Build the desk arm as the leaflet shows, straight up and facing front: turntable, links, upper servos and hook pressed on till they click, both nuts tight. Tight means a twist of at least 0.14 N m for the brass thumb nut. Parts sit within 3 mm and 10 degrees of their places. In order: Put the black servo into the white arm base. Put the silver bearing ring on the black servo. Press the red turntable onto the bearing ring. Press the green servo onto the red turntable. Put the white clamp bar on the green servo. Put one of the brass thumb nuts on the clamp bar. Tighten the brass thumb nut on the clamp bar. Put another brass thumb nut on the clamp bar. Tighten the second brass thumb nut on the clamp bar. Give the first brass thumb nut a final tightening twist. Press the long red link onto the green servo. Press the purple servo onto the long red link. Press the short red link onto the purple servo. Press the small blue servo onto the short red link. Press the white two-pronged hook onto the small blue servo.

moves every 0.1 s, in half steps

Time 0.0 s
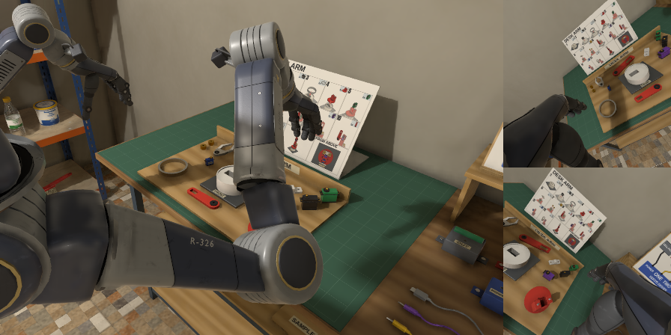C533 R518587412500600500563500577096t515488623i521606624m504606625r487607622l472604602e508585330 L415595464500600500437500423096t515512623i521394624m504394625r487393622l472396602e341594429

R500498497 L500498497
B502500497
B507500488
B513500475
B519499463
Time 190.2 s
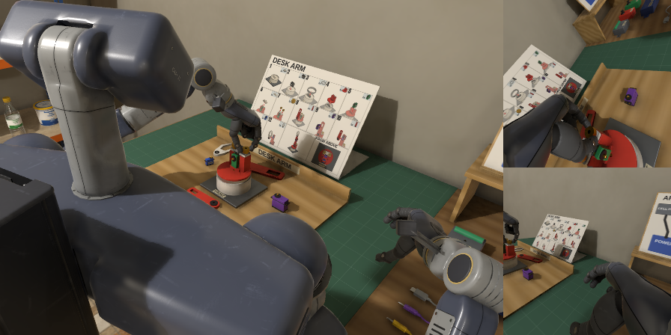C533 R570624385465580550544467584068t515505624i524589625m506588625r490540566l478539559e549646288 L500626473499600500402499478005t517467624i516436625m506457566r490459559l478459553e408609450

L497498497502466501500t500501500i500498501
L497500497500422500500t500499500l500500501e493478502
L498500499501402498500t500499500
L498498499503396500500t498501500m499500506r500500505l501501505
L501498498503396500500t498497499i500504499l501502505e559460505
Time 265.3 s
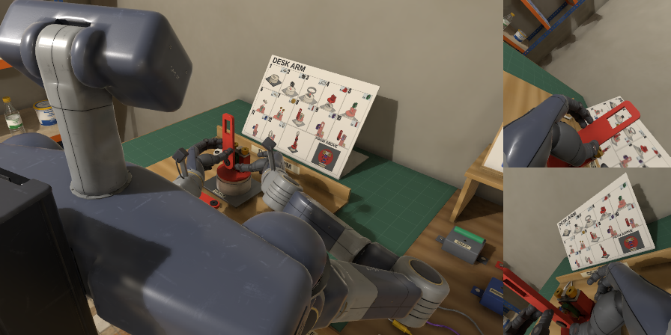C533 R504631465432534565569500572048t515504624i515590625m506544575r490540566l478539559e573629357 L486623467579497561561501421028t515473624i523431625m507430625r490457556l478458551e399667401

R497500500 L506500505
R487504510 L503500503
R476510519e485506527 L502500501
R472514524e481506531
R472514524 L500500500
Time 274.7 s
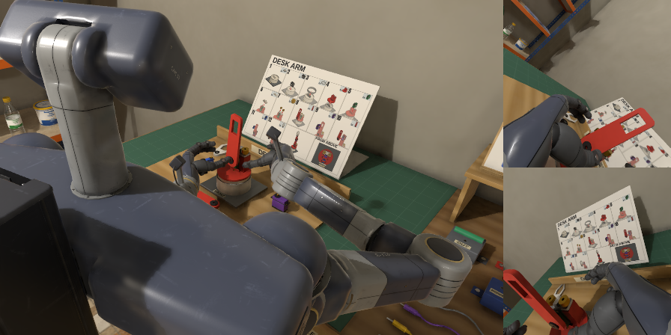C533 R511627465438548563569494573082t515498624i524594626m506595625r491540566l479539559e578612358 L483626464577503564564507423054t514487625i524418625m506418625r490460566l478461560e399670393

R530478517484500447500t500503500i499500500m500499500 L517518501489488525500e536494541
R527478518482496448500t500508501i500498500m500497500 L512510502493492518500e523490543
R523480517477490449500t500501500i500499500m500498500 L507504501495496509500e516494527
R520478514475486450500t500505500i500499500m500498500e466394521
R514476512474480454500t500498500i500498500e466428521
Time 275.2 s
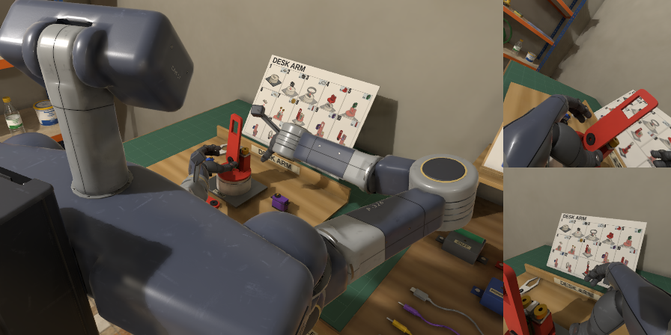C533 R519623470467582547555476580073t515504625i524593626m506592625r491540566l479539559e573579365 L486630465571518568567511427056t515488625i524418625m506418625r490460566l478461560e405668400

R507480511472474458500i500498500e472462524
R500480513471466463500e478488529
R492480512472460468500e482510534 L498500499
R485480508472456474500e479514537
R479482509474452478500
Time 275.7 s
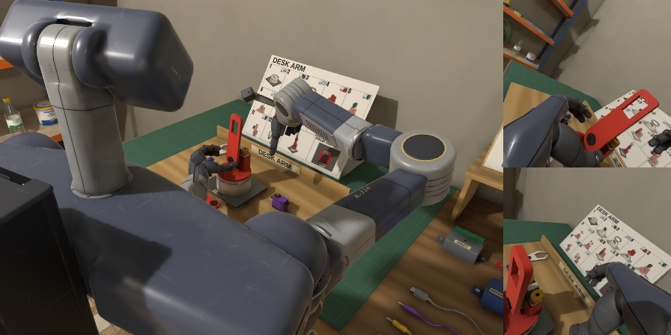C533 R520618472487598515519487597074t515502625i524591626m506591625r491540566l479539559e566575373 L486630465571518568568511427056t515488625i524418625m506418625r490460566l478461560e405668400

R474482509479450485500
R470484511483446489500
R465486510488444492500
R461490512490444497500
R458492512493444502500e457520542
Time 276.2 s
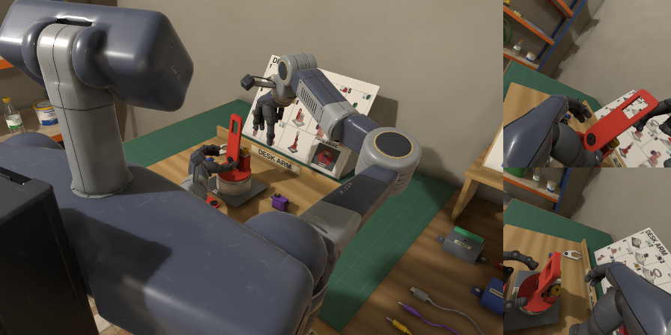C533 R511614475494600495468503595074t515502625i524591626m506591625r491540566l479539559e557581385 L486630465571518568568511427056t515488625i524418625m506418625r490460566l478461560e405668400

R454496511498444506500
R451498511502444510500
R448506511504446511500
R464518506504464508500
R483530499502486504500
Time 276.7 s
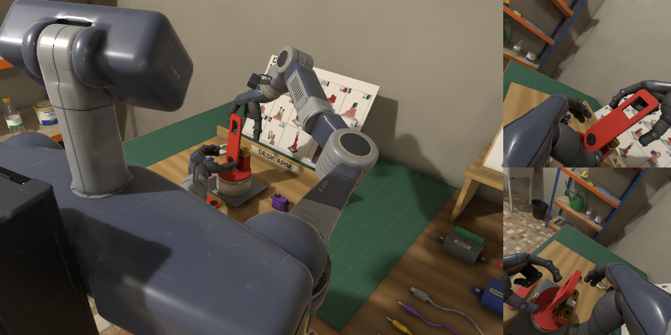C533 R498616478490599491427499569074t515502625i524591626m506591625r491540566l479539559e545587395 L485630465571518568568511427056t515488625i524418625m506418625r490460566l478461560e405668400

R497528495
R500520494
R498510496
hold
hold
